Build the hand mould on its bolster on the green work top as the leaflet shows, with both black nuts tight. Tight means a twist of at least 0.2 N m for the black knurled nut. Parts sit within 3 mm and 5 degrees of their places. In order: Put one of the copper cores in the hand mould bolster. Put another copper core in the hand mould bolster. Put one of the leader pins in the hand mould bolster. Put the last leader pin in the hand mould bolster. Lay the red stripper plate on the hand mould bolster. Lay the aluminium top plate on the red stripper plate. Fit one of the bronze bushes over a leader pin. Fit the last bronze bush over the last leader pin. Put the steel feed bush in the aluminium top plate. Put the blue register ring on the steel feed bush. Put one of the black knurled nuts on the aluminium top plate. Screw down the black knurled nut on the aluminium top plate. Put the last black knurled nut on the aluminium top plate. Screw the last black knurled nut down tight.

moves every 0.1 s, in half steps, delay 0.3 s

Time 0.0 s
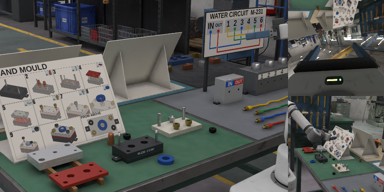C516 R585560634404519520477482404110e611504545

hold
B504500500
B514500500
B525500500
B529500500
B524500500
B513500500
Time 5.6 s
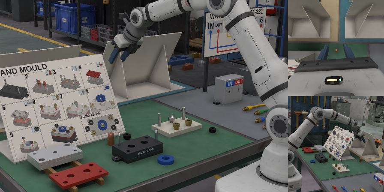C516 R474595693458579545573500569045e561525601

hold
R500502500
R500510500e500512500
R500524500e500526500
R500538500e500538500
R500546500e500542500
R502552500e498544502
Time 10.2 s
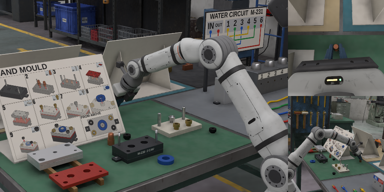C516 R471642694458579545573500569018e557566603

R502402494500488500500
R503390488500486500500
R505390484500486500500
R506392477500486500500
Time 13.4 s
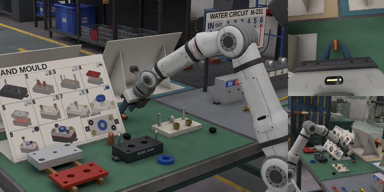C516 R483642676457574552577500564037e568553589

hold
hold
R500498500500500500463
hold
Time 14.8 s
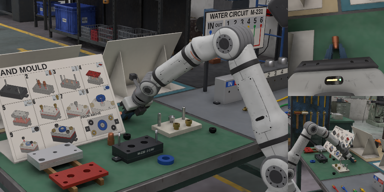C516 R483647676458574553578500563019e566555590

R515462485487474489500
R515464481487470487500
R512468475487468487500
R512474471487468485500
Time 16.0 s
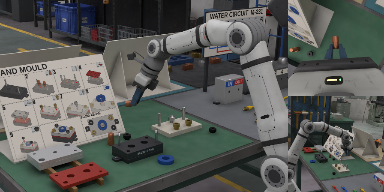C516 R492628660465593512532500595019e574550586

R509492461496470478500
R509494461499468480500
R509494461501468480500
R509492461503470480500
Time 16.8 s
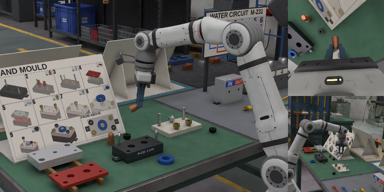C516 R497625643493600500485499599019e571550583

R510494465507470481500
R508494465509468481500
R506494466509468481500
R508492465511470483500
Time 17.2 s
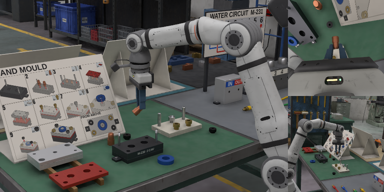C516 R499624635507600504462499592019e570550579

R508492467511470483500
R508492467511468483500
R506494468513468485500
R506492468515470487500
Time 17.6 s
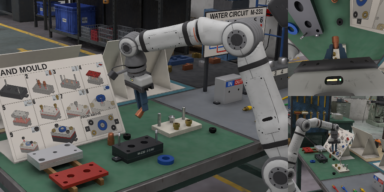C516 R500622628519597514441499581019e570548574

R506492468515470487500
R504494468515468487500
R504494468517468489500
R504494468517470489500
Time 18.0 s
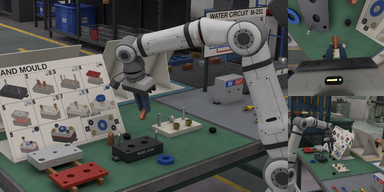C516 R502621622524593528425499567019e572547569

R502496468517470491500
R500500468518468493500
R502502468518468493500
R502504470520470495500
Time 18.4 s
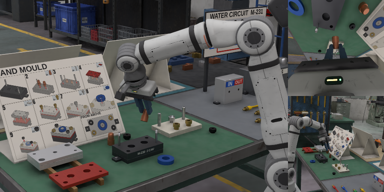C516 R503620615524586545412500547019e576545563

R500508470520470495500
R498512470520468497500
R496518474520468499500
R499524480520470499500
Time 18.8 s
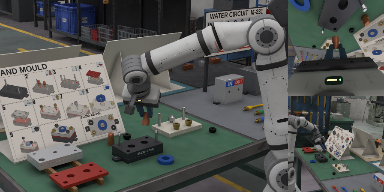C516 R503621608515578561403500524019e581543559

R497526486520470499500
R495528492520470501500
R496526496516476501500
R496522498510482501500
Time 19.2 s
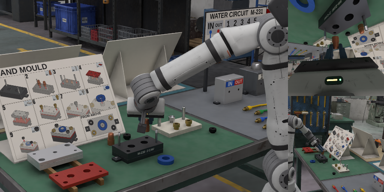C516 R502625602498565576400500498019e586542556

R498512500
hold
R500498500500500500500
hold
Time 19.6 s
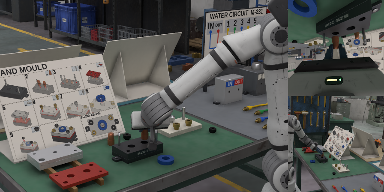C516 R501631601485557580402500481019e586542555

hold
R498504498
R498510498
R498516498
R500522500
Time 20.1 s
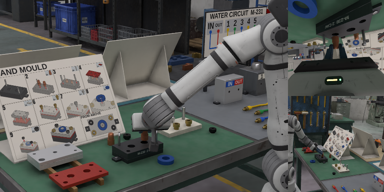C516 R501631601485558580402500481019e586542555

R500526500
R500528502
R500518500
hold
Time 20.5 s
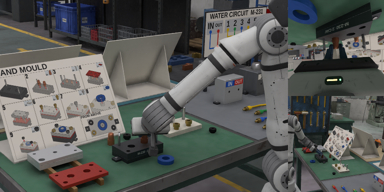C516 R501636601485558580402500481019e583543555

hold
R500504500500500500510
hold
hold
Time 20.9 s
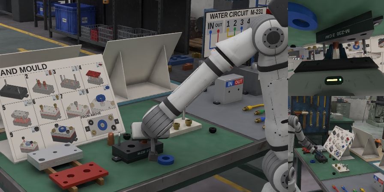C516 R501638601485557581402500481019e581543555

hold
R500498500
hold
hold
R500480500
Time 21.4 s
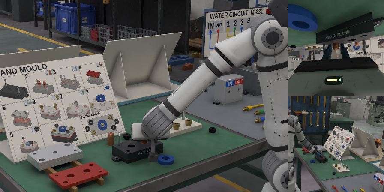C516 R501638601485557581402500481029e581543555

R500462500498500500500
R502458500494508500500
R502466500490518499500
R498480502484526497500
R498492504482530499513
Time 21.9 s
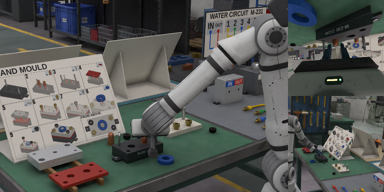C516 R501633601485558580402500482029e585543555

R496498504480532499500
R494498502480532501500
R494498502480532503500
R494500502482532503500
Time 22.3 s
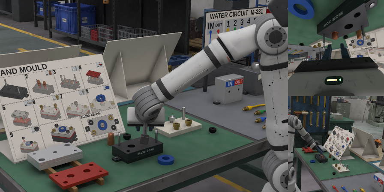C516 R501629601501567574400500502030e581543556

R492500503482530503500
R490500503480530505500
R492500503480532507500
R492500503482532507500
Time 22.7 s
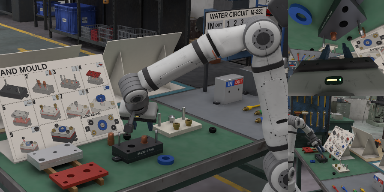C516 R500629602515576563403499523042e576545558

R490500501485532509500
R490500503485532511500
R488502503485530511500
R488502501485530511500
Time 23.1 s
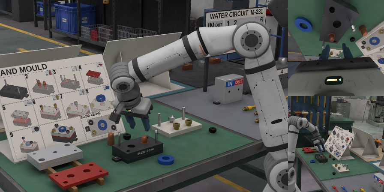C516 R497629602525586545412500548042e569547561

R488500501485532513500
R488500503485532515500
R486500503487530515500
R484500503489530515500
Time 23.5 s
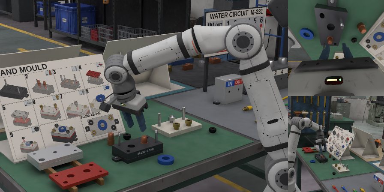C516 R495629603526592528426500568042e567548565

R486500503489532517500
R486500503489532517500
R486500503491532517500
R484500505491532519500
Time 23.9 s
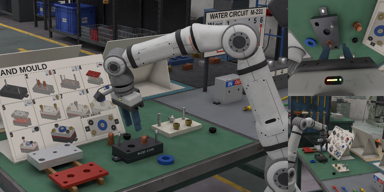C516 R492629603521596516442500581042e566549567

R484500505493530519500
R484500505495530518500
R482500505495532518500
R482498507495532520500
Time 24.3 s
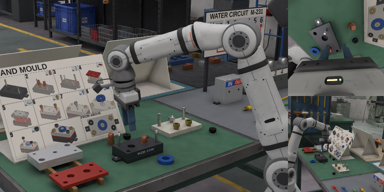C516 R488630604509600503467500594042e568548569

R482500507497530520500
R484500507499530520500
R484500507499532520500
R485500509501532520500
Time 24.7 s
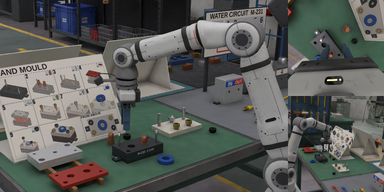C516 R485630605497600500487500599042e570547570

R483502511503532520500
R485504511503532518500
R485502509505530518500
R485502509505530520500
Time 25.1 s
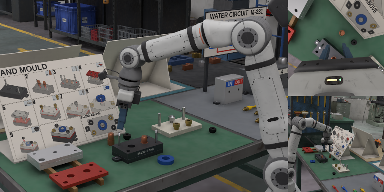C516 R481630607482598502511500599042e574546569

R487504511507532520500
R489506511507532518500
R489506511509530517500
R491508511511532517500
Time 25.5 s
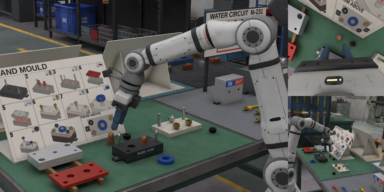C516 R478631609470595511534500594042e577545567

R495510510511532515500
R495510508511530515500
R498508506511524511500
R498506502507516508500
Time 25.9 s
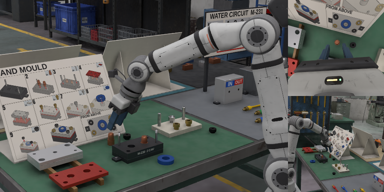C516 R476632612462589526556500583042e579544565

R500504502502508504500
hold
hold
R500500500
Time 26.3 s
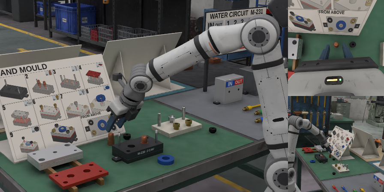C516 R475634613460583539570500572042e578544564

R498502502
R492518507
R485534511
R489536511
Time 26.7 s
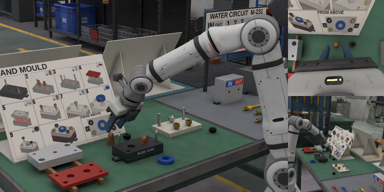C516 R475634613460583539570500571042e578544564

R494528504502500500500
R500514500
hold
hold
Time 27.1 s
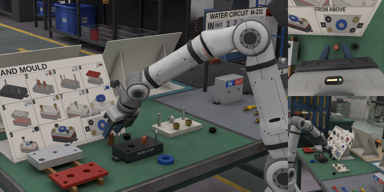C516 R473641615461583539570500571042e574546566

R500500500500500500460
R500500500500500500460
R500500500500500500461
hold
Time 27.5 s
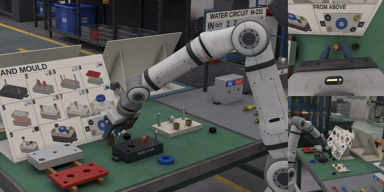C516 R473642615461583539570499571039e573546566

hold
hold
hold
hold
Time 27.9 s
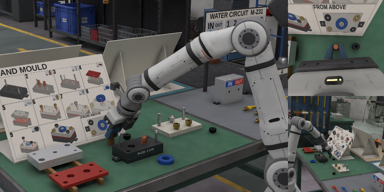C516 R473642615461583539570500571019e573546566

R500484500500498500500
R504468496500494500500
R513448483500486502500
R524436468500478500500
R537436453500474500500
R546446441500472500500
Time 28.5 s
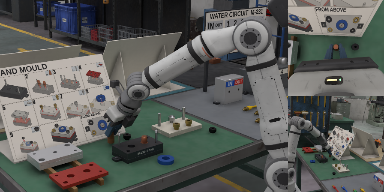C516 R473638614459583538568500574019e577545564

R551456434500470500500
R551470434498472500500
R542508445498474500500
R529542460500476498500
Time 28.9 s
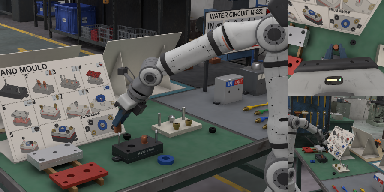C516 R480626605453583531554499584019e590542560

R515546479500482498500
R505532492500488500500
R502518498
hold
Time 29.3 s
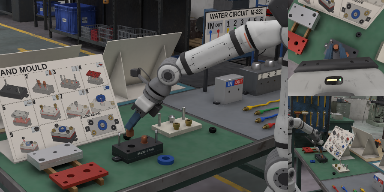C516 R490628593448583520535499594019e602541556

hold
hold
R500502502
R500508502
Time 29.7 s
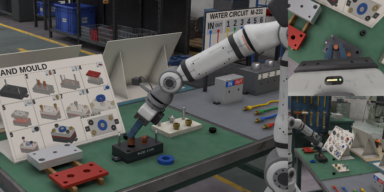C516 R490632593447583518532499595019e601541556

R500516502
R500524500
R500526500
R500524500
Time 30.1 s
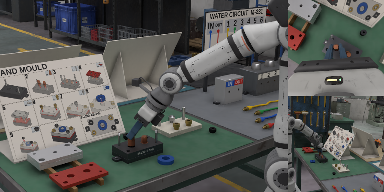C516 R490633593447583518532499595019e600541556

R500514500
hold
hold
R500502500500500500510
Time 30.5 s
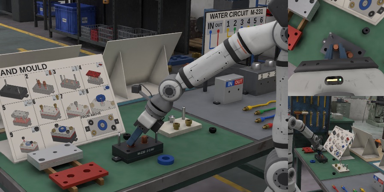C516 R490638593447583518532500595019e597541557

hold
hold
hold
hold
hold
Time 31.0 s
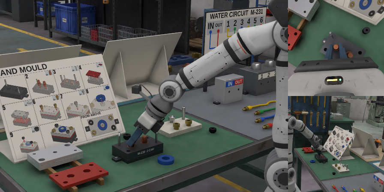C516 R490638593447583518532499595023e597541557

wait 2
R500482500
R502464504
R520454527500508500500
R536454554498518500500
R549464573498522500500
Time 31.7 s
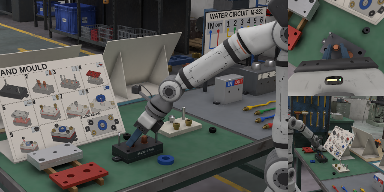C516 R490637593447583518532499595029e598541557

R556478582500524498505
R558484586500524498500
R560486588500524498500
R560488588502526498500
